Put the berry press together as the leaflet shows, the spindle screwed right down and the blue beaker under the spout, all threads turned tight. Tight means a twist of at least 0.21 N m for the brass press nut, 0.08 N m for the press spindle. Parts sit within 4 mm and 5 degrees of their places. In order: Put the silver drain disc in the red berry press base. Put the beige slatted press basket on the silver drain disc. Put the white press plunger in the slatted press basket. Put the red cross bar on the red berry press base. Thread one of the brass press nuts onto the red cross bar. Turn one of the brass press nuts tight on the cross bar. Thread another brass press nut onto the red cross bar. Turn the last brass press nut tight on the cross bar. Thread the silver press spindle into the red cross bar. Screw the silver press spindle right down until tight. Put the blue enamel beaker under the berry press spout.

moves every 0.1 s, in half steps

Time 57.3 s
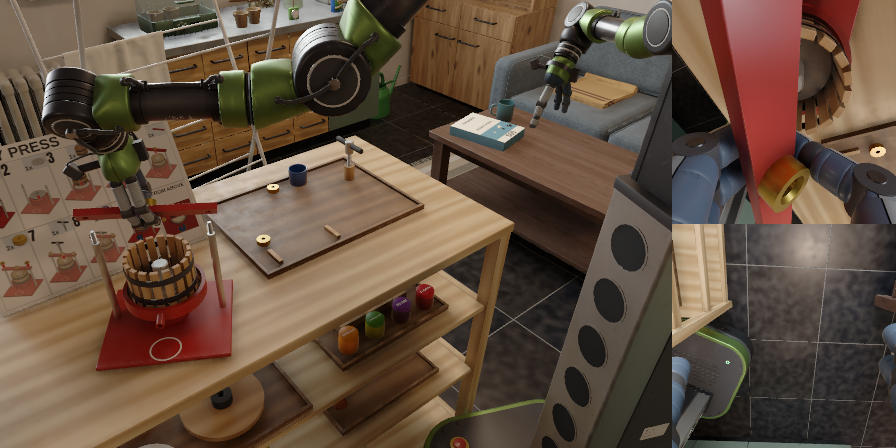C534 R640643588497600505571499570126t500425646i512574647m488574647e664569514 L423625439521598495487508599000t500502641i512498643m488496644e499560432

L508494500 B499502499
L510494500 B498504498
L514494500 B497505497
L514494500 B496507497
L518494502500498500500 B495508497
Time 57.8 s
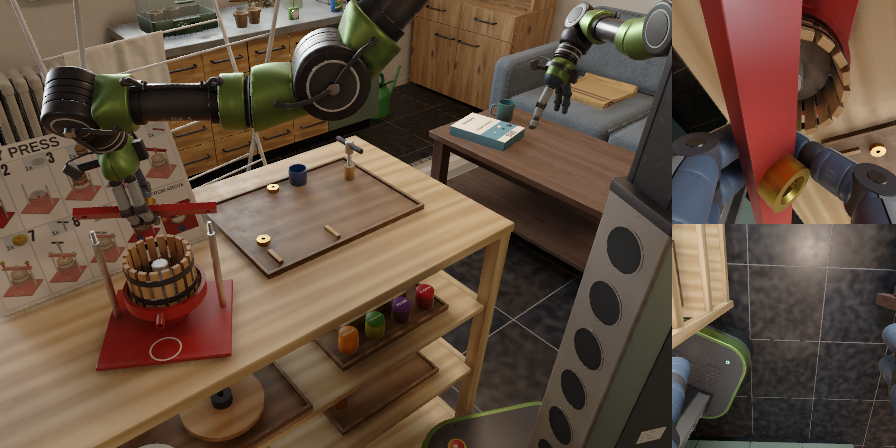C534 R639643586497600505572499569126t500425646i512574647m488574647e663569512 L422625439520598495488508599000t500502641i512498643m488496644e499562431

L522494504 B494509496
L524496504 B494510495
L528494504500498500500 B493512495
L530496506500496500500 B493513495
L530496506 B493513494
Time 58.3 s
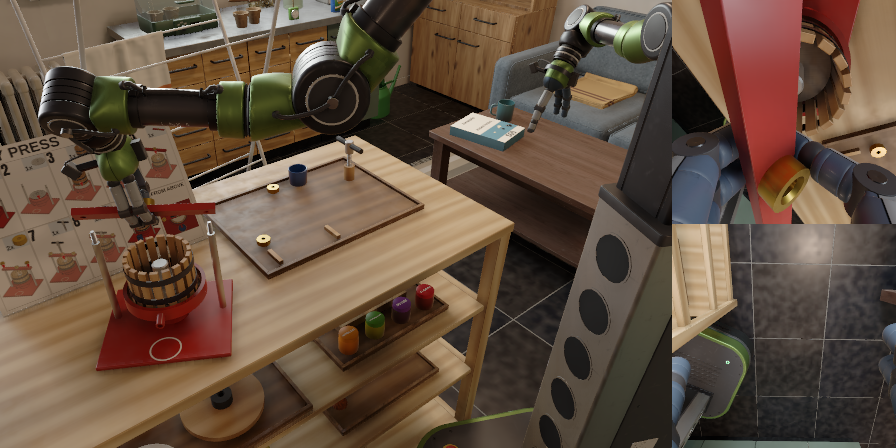C534 R637643581497600505573499568126t500425646i512574647m488574647e659569507 L422625439520598495488508599000t500502641i512498643m488496644e499565429

L532496506500496500500 B492513494
L532494506 B492514494
L534494506500496500500 B492514494
L534494506 B492514493
L534496506500496500500 B492514494
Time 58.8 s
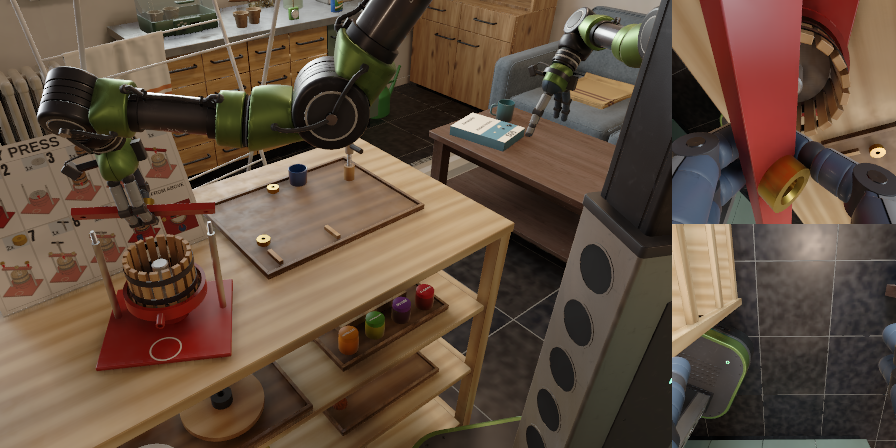C534 R634643574497600505575499566126t500425646i512574647m488574647e655569500 L422625439520598495488508599000t500502641i512498643m488496644e499570427

L534494506 B492514494
L532496506 B492513494
L530494506500498500500 B493512494
L530494504500496500500 B493511495
L528494506 B494511496
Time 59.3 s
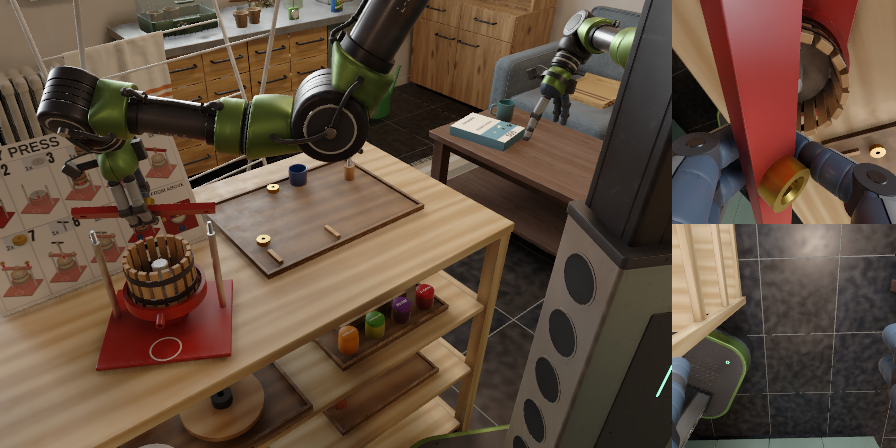C534 R632643569497600505576499565126t500425646i512574647m488574647e650569494 L422625439520598495488508599000t500502641i512498643m488496644e499573424

L526494504 B495510496
L522496504500498500500 B495508496
L518494502 B496507497
L518494502 B497506498
L514494500 B498504498
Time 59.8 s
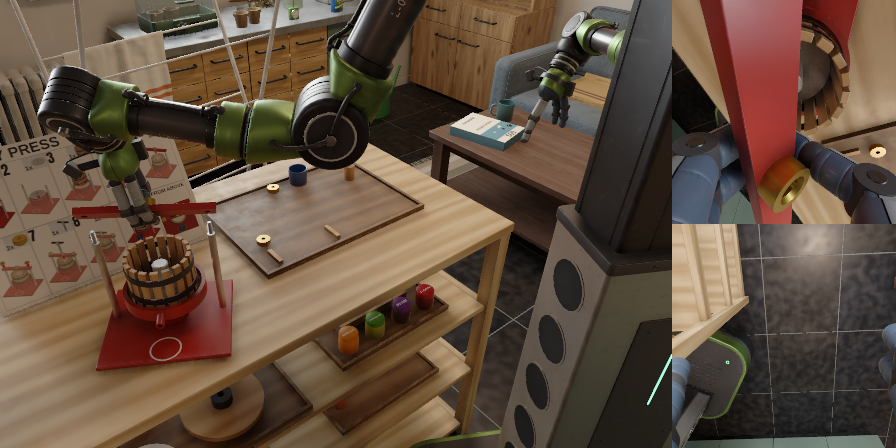C534 R630643566497600505577499564126t500425646i512574647m488574647e647569490 L422625439520598495488508599000t500502641i512498643m488496644e500575423

B498502498
hold
hold
hold
hold
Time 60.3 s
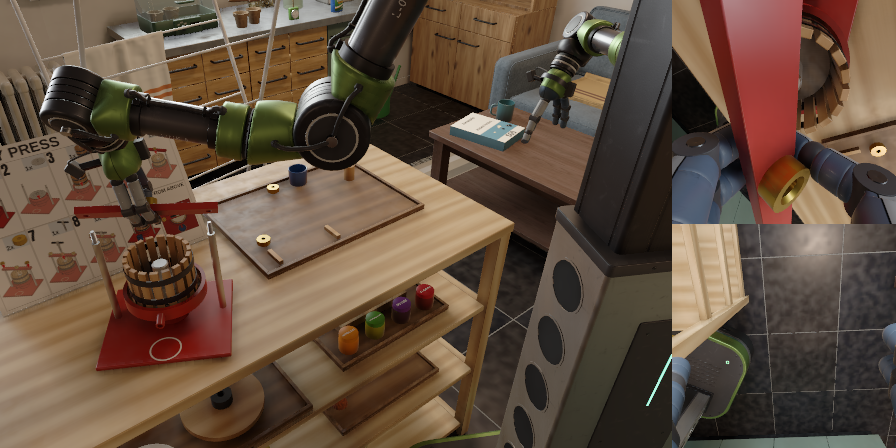C534 R630643565497600505577499564126t500425646i512574647m488574647e647569489 L423625440520598495488508599000t500502641i512498643m488496644e500576422

hold
L502496500506500500500
L502496502514502502500
L502496504524502502500
L500498506530504502500
L500498506536504502500
